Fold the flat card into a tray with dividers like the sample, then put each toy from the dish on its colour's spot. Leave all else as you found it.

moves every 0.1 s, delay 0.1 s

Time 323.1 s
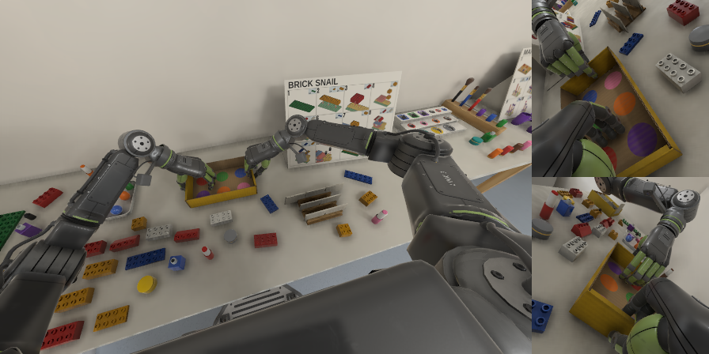C551 R490621350475597494406475477000t515538623i516555623m507545563r490542556l478541551e583569320 L442623339494600499403494475061t515493624i522418625m505417625r487422621l472420609e396592270 E485551

hold
Rt503522490i501479490
hold
hold
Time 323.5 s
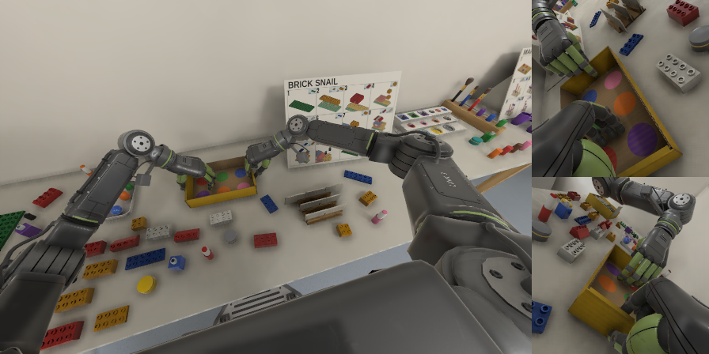C551 R490621350474596494406473477000t516539623i519555624m507545563r490542556l478541551e584570320 L442623339494600499403494476061t515493624i522418625m505417625r487422621l472420609e396592270 E485551

hold
hold
R499500501t504518493i503483493
R499505500t503516494i502486494
R499507500t503514495i501488495
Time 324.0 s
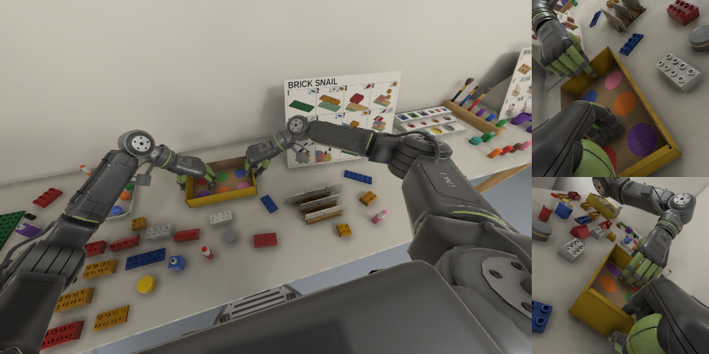C551 R490622350474596494406473477000t517539624i519555625m507545563r490542556l478541551e584570320 L442623339494600499403494476061t515493624i522418625m505417625r487422621l472420609e396592270 E485551

R498508499t502513495i500489495
R498508499500500499500t502512496i501491497
R498510499500500498500i501492497
R498511499500500496500t502511496
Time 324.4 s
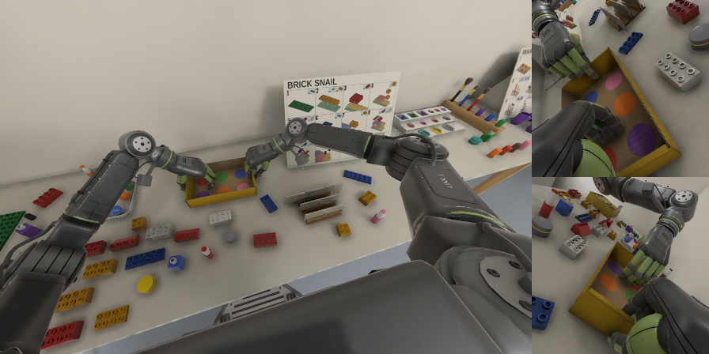C551 R489623351474596494406473478000t516538624i517555624m507545563r490542556l478541551e583571320 L441623339493600499403493475061t515493624i521418625m504417625r487422621l472420609e395592270 E485551

R498512499501500495500t502511497i501493497
R498512499500499495500t502510497
R498512499500499496500t500510497
hold
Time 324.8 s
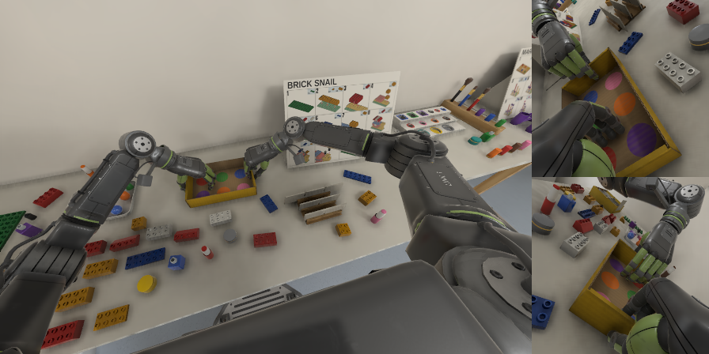C551 R489624351478598496405478477000t517538624i517555624m507545562r490542556l478541551e582570321 L441623339493600499403493475061t515493624i521418625m504417625r487422621l472420609e395592270 E485551

R499512499499500498500
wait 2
R498506498499500499500t500508497i501495498 L497510498
R498500498t499507498i500496499 L497507498
R498499499t500506498 L497504498
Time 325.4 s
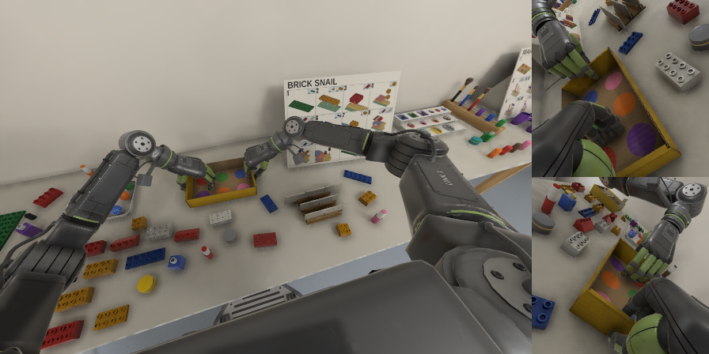C551 R490623350479598496405479477000t516538624i517555624m507545563r490542556l478541551e582569321 L442623339493600499403493475061t515493624i521417625m504417625r487422621l472420609e395592270 E485551

R498498499t500505499i500498499 L497501498
R496497497t501502499i501499499 L498499498t500500501i500498500m500498500r500497500l501498501
R495495496t501500500i501500500 L499497497t500502500i500496500m500496500r500492500l500492500
R496494497500500499500t501498500i500502500 L500495497t500503500i500493500m500494500r500489500l501492500
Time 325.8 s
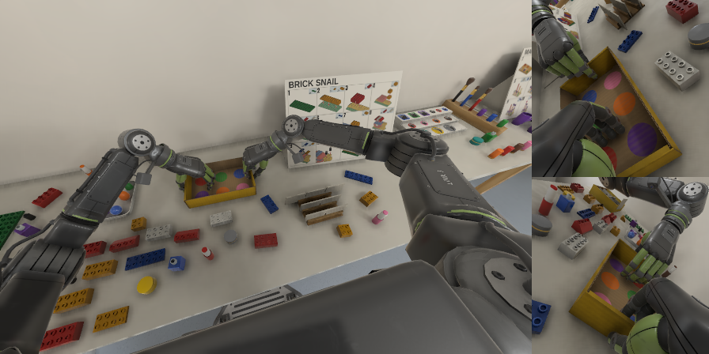C551 R489622349480598495405479477000t516536624i517555624m507545563r490542556l478541551e582569320 L441623338491600497404491475062t515494625i521417625m504416625r487420621l472418610e396591270 E485551

R497493498501500496500t500500499i500501500e494489505 L501492499m500495500r500491500
R497489497502500493500t500499500i499503500 L501488499t500501500i500495500
R497483497502500492500t500493500i499507501m500500502r500499502l500499501 L500483499i500498500l500497499
R498478498503500490500t500492500i499508501m500499505r500499504l501497503 L500478499
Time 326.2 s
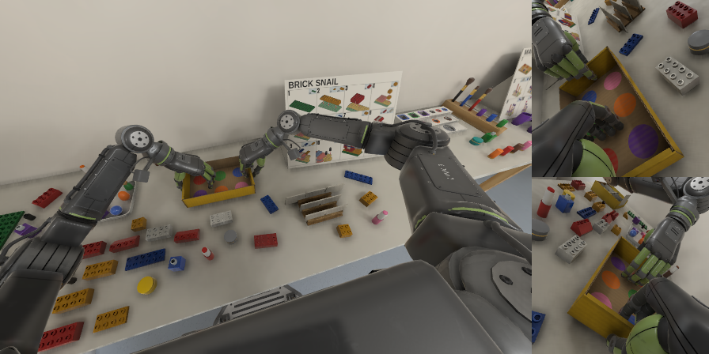C552 R488619349487599497404486477003t516533624i517558624m507545563r490542556l478541551e580565322 L441619338490599497404490475071t515497624i521410625m504411625r487410621l473411609e396590270 E485551

R499475498503500489500t499492500i499507501m500499504l500498505 L500475499
R499472498502500492500t499496500i499504500m499499507r500499507l500499503 L500473499i500501500
R500471499501500496500t499500500i499503500m499500504r500499505l500500502 L500471499
R500472499t500501500m499501504r500499505l501500502e497483502 L500473500
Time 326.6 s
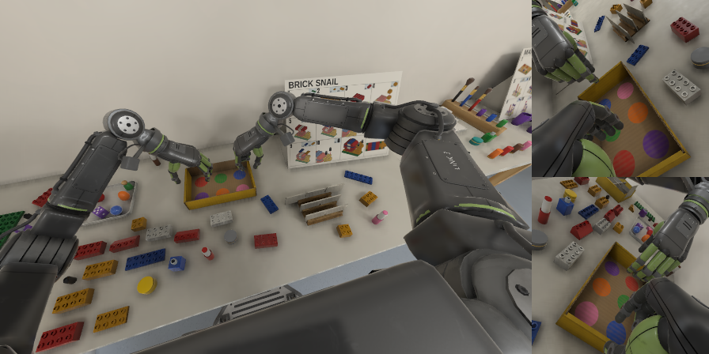C551 R487607349499600500403499477014t515525624i515566625m506543570r490541563l478539555e577555325 L441608338490599497404490475071t515496624i521410625m504410625r487410621l473408608e395586273 E485551

R501476499m500500502 L501477499
R501485499m500500502 L501486499
Rm500500502l500500502 L500495499
Rm500500502
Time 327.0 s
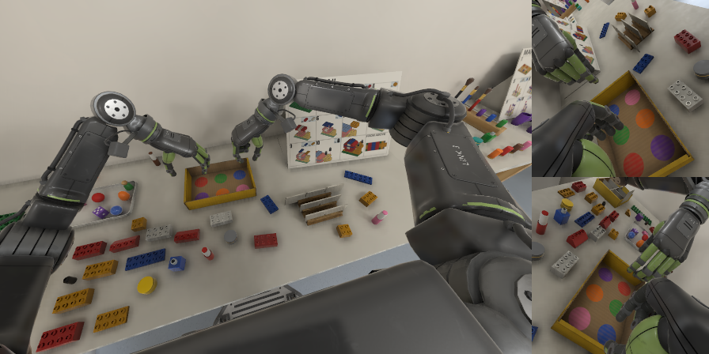C551 R488599349500600500403500477014t515526624i515568625m506543572r490540566l479539557e577550325 L441600338490599497404490475071t515496624i521410625m504410625r487410621l473408608e395582275 E485551

hold
Rl500500501
hold
R500500498 L500499499
R500501498 L499499499
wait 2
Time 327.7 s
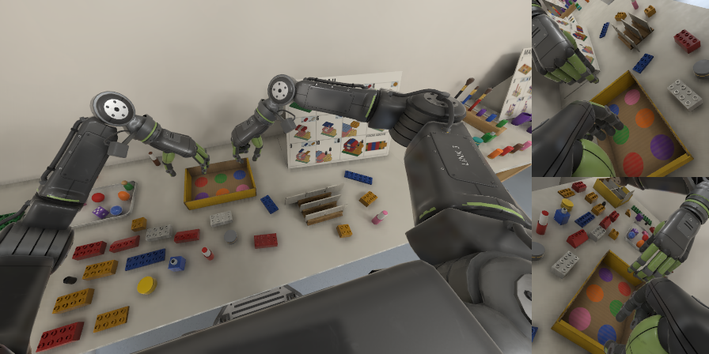C551 R487600349500600500403500477014t515526624i515568625m506543574r490540566l479539559e577550325 L441600338490599497404490475071t515496624i521410625m504410625r487410621l473408608e395582275 E485551

hold
Le495493500
Le488483498
Le486477497
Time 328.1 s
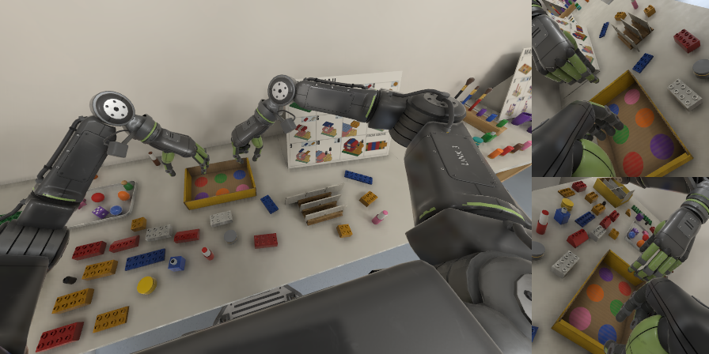C552 R487600349500600500403500477014t515526624i515568625m506543574r490540566l479539559e577550325 L441600338490599497404490475071t515496624i521410625m504410625r487410621l473408608e394580275 E485551

Le487476497
Le488476497
Le489475497
Le491473498
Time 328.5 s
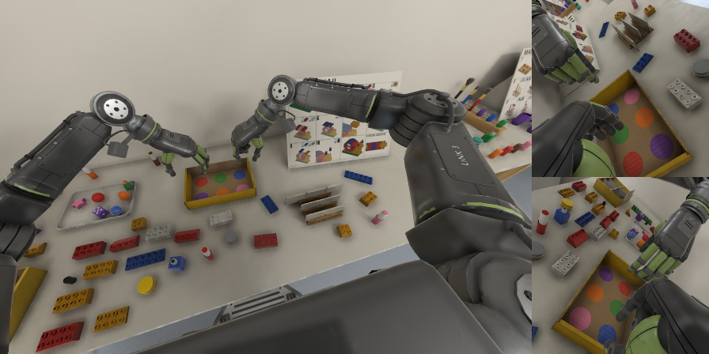C551 R488600349500600500403500477014t515526624i515568625m506543574r490540566l479539559e577550325 L441600338490599497404490475071t515496624i521410625m504410625r487410621l473408608e388570274 E485551

Le493473499
Le495476499
R501499499 Le497476500
Le498475500
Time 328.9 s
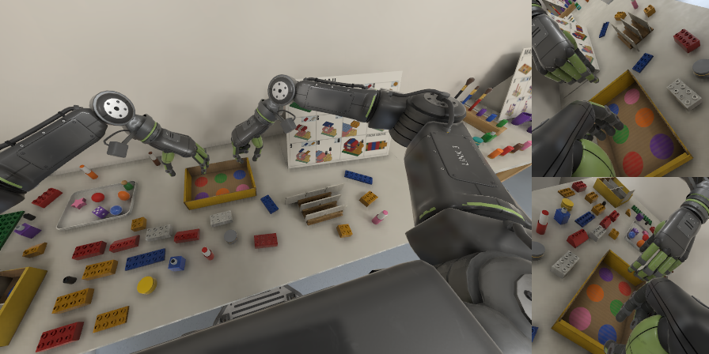C551 R488600349500600500403500477014t515526624i515568625m506543574r490540566l479539559e577550325 L441600338490599497404490475071t515496624i521410625m504410625r487410621l473408608e384558273 E485551

hold
L500499499
Re499501501 Le501485501
hold
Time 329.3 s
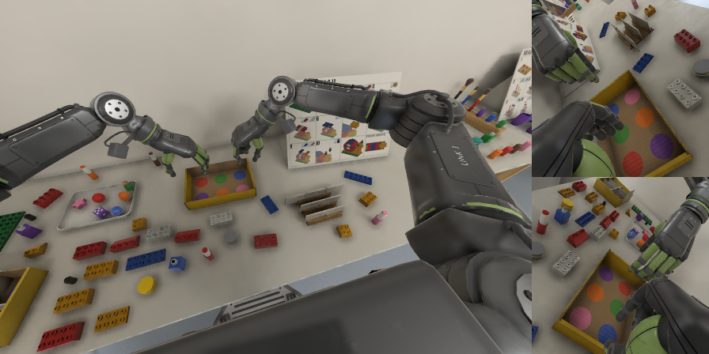C551 R488600349500600500403500477014t515526624i515568625m506543574r490540566l479539559e577550325 L441601338490600497404490475071t515496624i521410625m504410625r487410621l473408608e384553272 E485551

hold
hold
hold
B500507501
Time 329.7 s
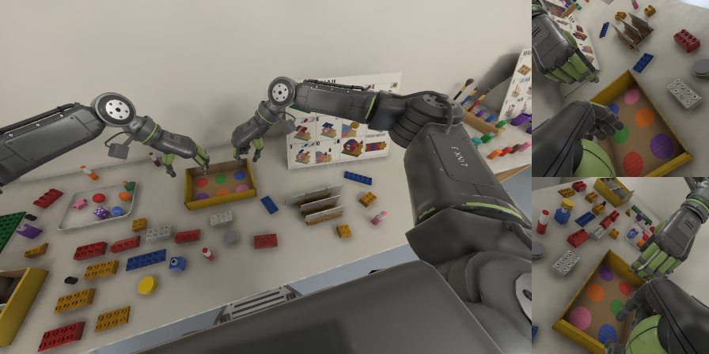C551 R488601349500600500403500477014t515526624i515568625m506543574r490540566l479539559e577551325 L441601338490599497404490475071t515496624i521410625m504410625r487410621l473408608e384549272 E485551

B500520502
B500534503
B500544504
B500546505
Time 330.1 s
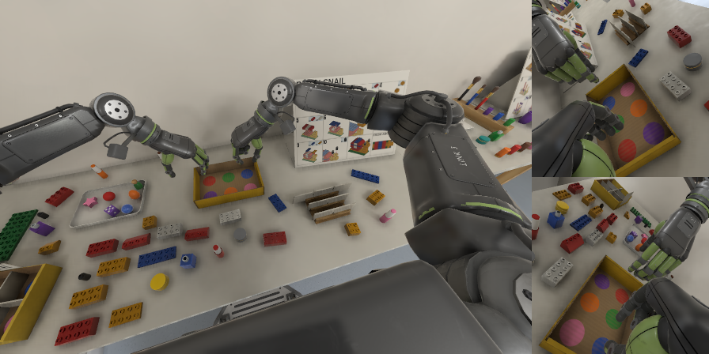C552 R486601348499600500403499477014t515526624i515568625m506543574r490540566l479539559e577551325 L440601338490599497404489475071t515496624i521410625m504410625r487410621l473408608e384549272 E485551

B500541504
R504499500500500500500 B500529503
B500512501
B500501500
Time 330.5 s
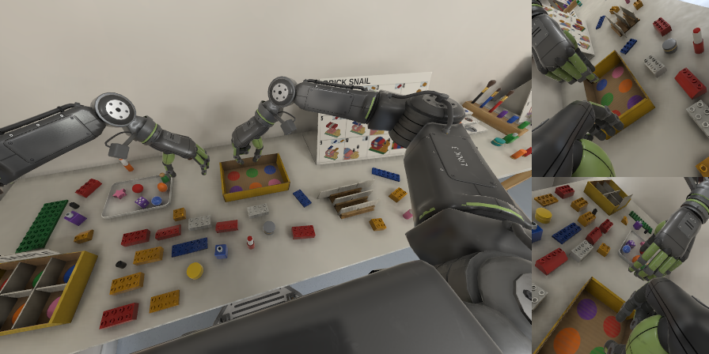C551 R489601349501600500403501477014t515526624i515568625m506543574r490540566l479539559e580551326 L442601338491600498404491475071t515496624i521410625m504410625r487410621l473408608e387549273 E485551

B500499500
B500501500
B500503500
B500505501
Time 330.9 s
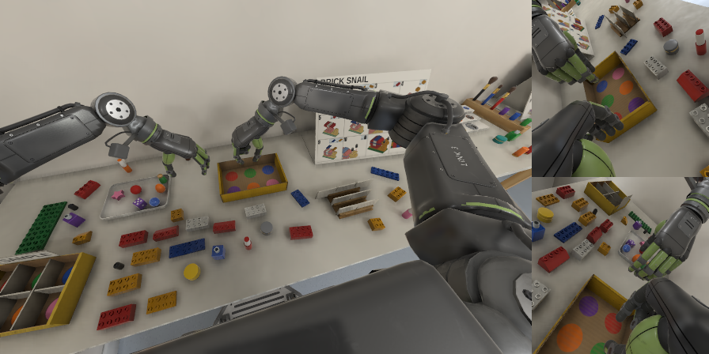C552 R487601349500600500403500477014t515526624i515568625m506543574r490540566l479539559e576551325 L441601338490599497404490475071t515496624i521410625m504410625r487410621l473408608e383549272 E485551

R499499499 B500506501
B500506500
B500506500
B500507501
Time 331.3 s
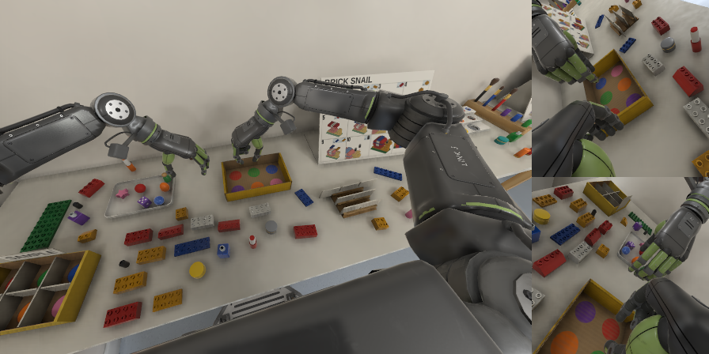C551 R488601349500600500403500477014t515526624i515568625m506543574r490540566l479539559e577550325 L441601338490600497404490475071t515496624i521410625m504410625r487410621l473408608e384549272 E485551

B500508501
B500509501
B500509501
B500509501
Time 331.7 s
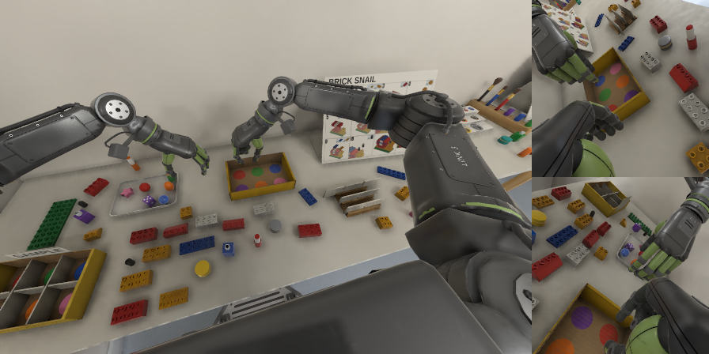C551 R488601349500600500403500477014t515526624i515568625m506543574r490540566l479539559e577551325 L441601338490599497404490475071t515496624i521410625m504410625r487410621l473408608e384549272 E485551

B500510501
B500510501
B500510501
B501510501
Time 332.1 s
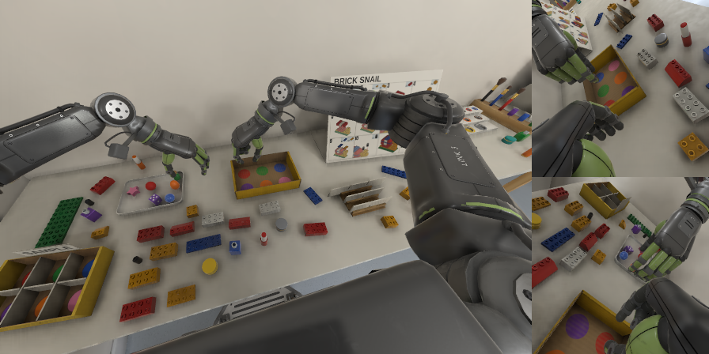C551 R488601349500600500403500477014t515526624i515568625m506543574r490540566l479539559e577551325 L441601338490599497404490475071t515496624i521410625m504410625r487410621l473408608e384549272 E485551

B501511501
B500511501
B500511501
B500510501
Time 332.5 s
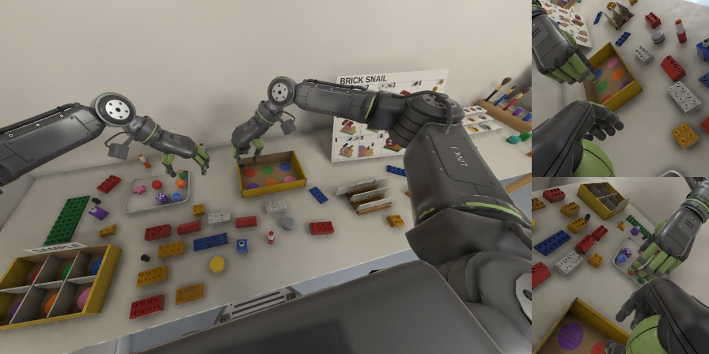C552 R488601349500600500403500477014t515526624i515568625m506543574r490540566l479539559e578551325 L441601338490599497404490475071t515496624i521410625m504410625r487410621l473408608e384549272 E485551

B500510501
B500510501
B500509501
B500509501
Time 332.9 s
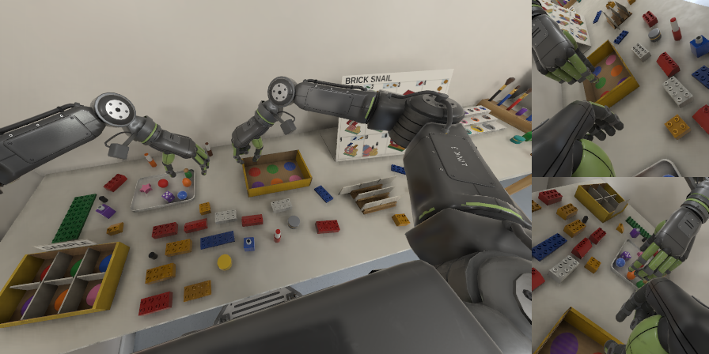C551 R488601349500600500403500477014t515526624i515568625m506543574r490540566l479539559e577551325 L441601338490599497404490475071t515496624i521410625m504410625r487410621l473408608e384549272 E485551

B500509501
B500508500
B500507500
B500506501
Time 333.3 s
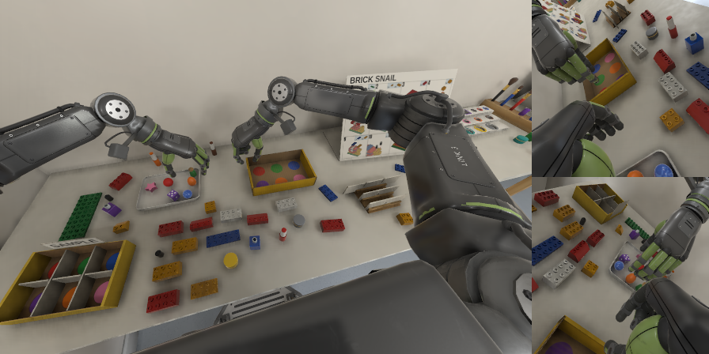C551 R488601349500600500403500477014t515526624i515568625m506543574r490540566l479539559e577551325 L441601338490600497404490475071t515496624i521410625m504410625r487410621l473408608e384549272 E485551

B500505501
B500505501
B500504500
B500503500
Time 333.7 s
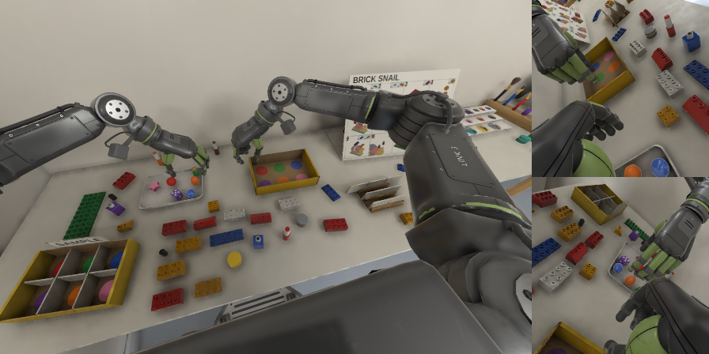C551 R488601349500600500403500477014t515526624i515568625m506543574r490540566l479539559e577551325 L441601338490599497404490475071t515496624i521410625m504410625r487410621l473408608e384549272 E485551

hold
B500501500
hold
hold
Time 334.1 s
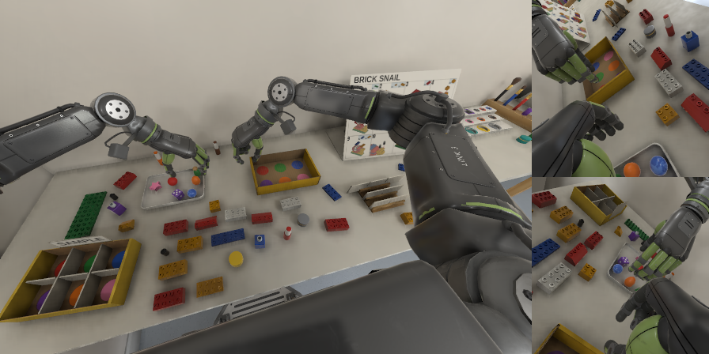C551 R488601349500600500403500477014t515526624i515568625m506543574r490540566l479539559e577551325 L441601338490599497404490475071t515496624i521410625m504410625r487410621l473408608e384549272 E485551

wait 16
Rt500497501i500504501m500500503
Rt500487502i501514502m499501515
Rt500474502i504525502m498518539
Rt500468499i506530499m499550547
Rt500474496m499560534
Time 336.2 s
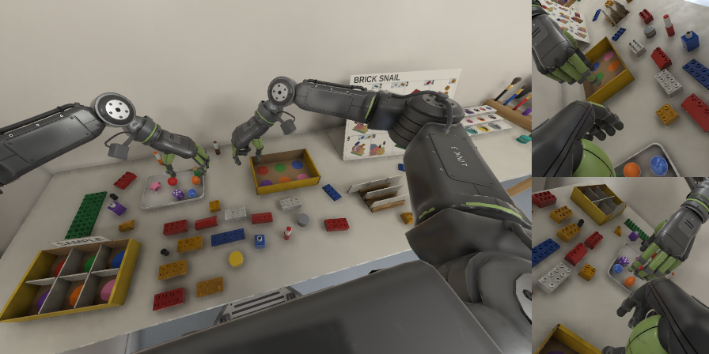C551 R488601349500600500403500477034t515514627i516582628m505544591r490540566l479539559e577551325 L441601338490599497404490475071t515496624i521410625m504410625r487410621l473408608e384549272 E485551

Ri505513497m502546513
Rt500493498m502522500
hold
hold
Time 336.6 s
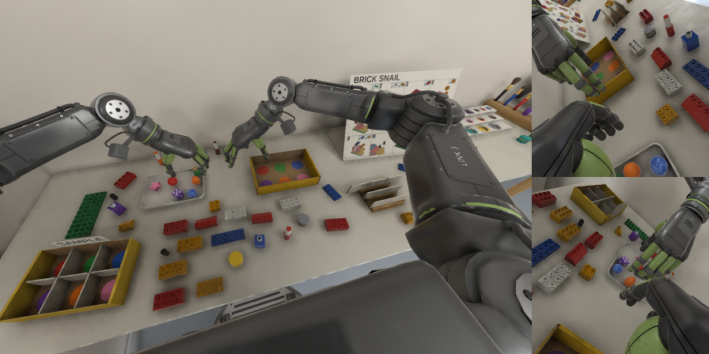C551 R488601349500600500403500477096t515489623i523604625m506604626r490540566l479539559e577551325 L441601338490599497404490475071t515496624i521410625m504410625r487410621l473408608e384549272 E485551

Rm500501500
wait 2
Lt500502500i500496500m500498500r500503500
Lt500507501i501493501m501494501r500519495l501512503
Lt500513500i502486500m501488501r501542477l505538497
Lt500513498i502488498m502486500r502545453l507553474
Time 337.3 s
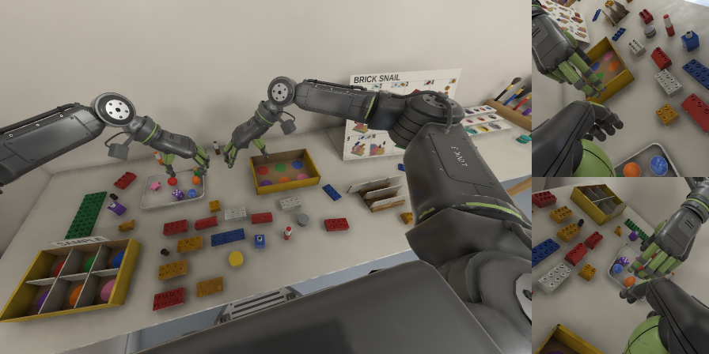C551 R488601349500600500403500477096t515487623i523605624m506607625r490540566l479539559e577551325 L441601338490599497404490475077t515499625i521407626m504408625r487416621l473410609e384549272 E485551

Lm501489499r503529452l505539454
Ll502515456
Ll499499477
Li500499500r500499497l500499494
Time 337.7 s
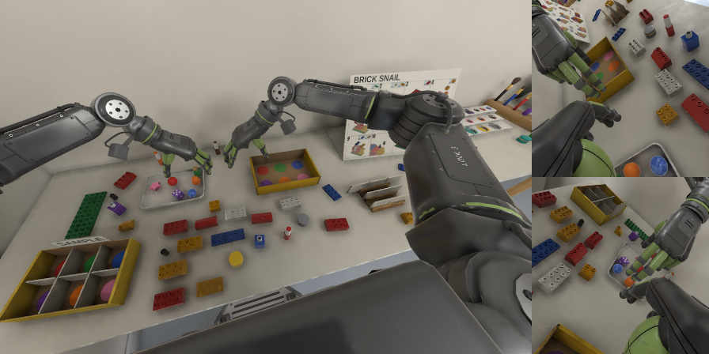C551 R488601349500600500403500477096t515487623i523605624m506607625r490540566l479539559e577551325 L441601338490599497404490475096t515511623i523395624m506394625r490460570l479463568e384549272 E485551

Lr500500498l501500498
Lr500500499l501500498
R501499499t500507501i500497501m500496500 Lt500494501i500505501m500504500
R509498499t500517502i500488501m500487500 L503499500499494498500t500482502i500517502m500513501
R520497498t500516501 L507499501499487495500m500513500
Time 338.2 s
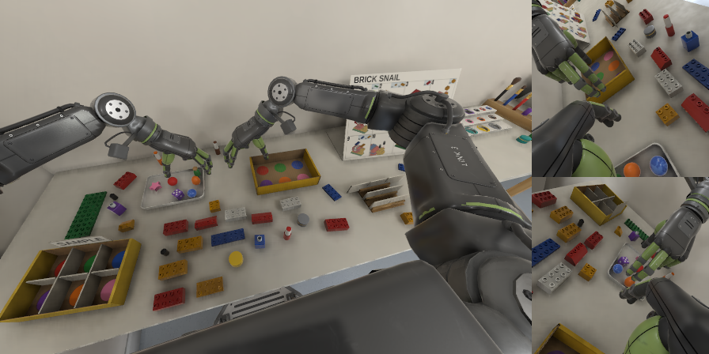C551 R488601349500600500403500477096t515491624i523604625m506605625r490540566l479539559e577551325 L441601338491600497404490474096t515509623i523397624m506396625r490460566l479461560e384549272 E485551

R532497497t500513500i501489499m500488500 L511500502499484494500t500486500i500513500m500512500
R541497497t500511500i501491499m500488500 L513500503498484493500t500488500i500511500m500512500
R545498498500506500500t500514500i500489500m500488500e539499480 L515500504498484493500t500486500i500511500m500512500
R547499498500513500500t500515500i500487500m500488500e542497475 L517501505499483494500t500485500i500512500m500512500
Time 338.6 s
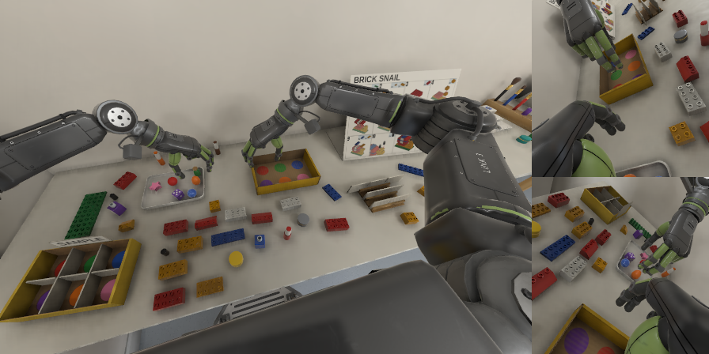C551 R503600348500600500402500478064t515509624i524588625m506588625r490540566l479539559e588551320 L446602339502600493412498452060t515490624i523416625m506412625r490460566l479461560e382550271 E485551

R547499497500516500500t500512500i500487500m500488500e542497470 L519501504499483494500t500488500i500512500m500512500
R547499497500517501500t500509500i500488500m500488500 L520500505499484493500t500491500i500512500m500512500
R547499497500518501500t500508500i500488500m500488500 L520501505498484493500t500493500i500510500m501512500
R547499497500518500500t500505500i500492500 L520502505498483494500t500497500m501505500e505494506
